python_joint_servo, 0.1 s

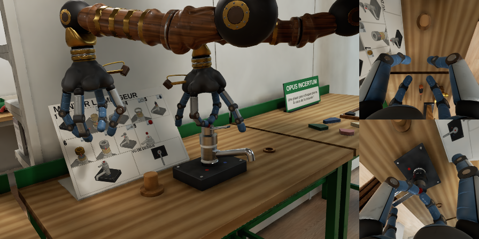R joints -4 9 -37 87 5 -97 122, 493 55 169, -3 -4 -100, 17 -99 3, 8, tips 0 -14 163, 115 0 177, 0 14 164, -116 0 177. L joints 13 9 4 92 -1 -101 23, 589 387 219, 0 0 -100, -77 -64 0, 65, tips 0 43 179, 43 0 178, 0 -42 179, -43 0 179. Torso joints 722. Base. Camera -145 758 427, 72 -66 -24, -69 -72 -7
right.servo_j([-0.074, 0.164, -0.649, 1.513, 0.091, -1.686, 2.125])
right.gripper.move(0.008)
right.move_thumb(0.000, -0.014, 0.163)
right.move_index(0.115, 0.000, 0.177)
right.move_middle(0.000, 0.014, 0.164)
right.move_ring(-0.116, 0.000, 0.177)
left.servo_j([0.225, 0.163, 0.063, 1.602, -0.010, -1.766, 0.403])
left.gripper.move(0.065)
left.move_thumb(0.000, 0.043, 0.179)
left.move_index(0.043, 0.000, 0.178)
left.move_middle(0.000, -0.042, 0.179)
left.move_ring(-0.043, 0.000, 0.179)
torso.move(0.722)
base.move(0.000, 0.000, 0.000)

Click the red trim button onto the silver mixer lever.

right.servo_j([-0.071, 0.160, -0.649, 1.521, 0.089, -1.690, 2.123])
right.gripper.move(0.000)
right.move_thumb(0.000, -0.009, 0.159)
right.move_index(0.116, 0.000, 0.176)
right.move_middle(0.000, 0.008, 0.159)
right.move_ring(-0.115, 0.000, 0.177)
left.move_middle(0.000, -0.043, 0.179)
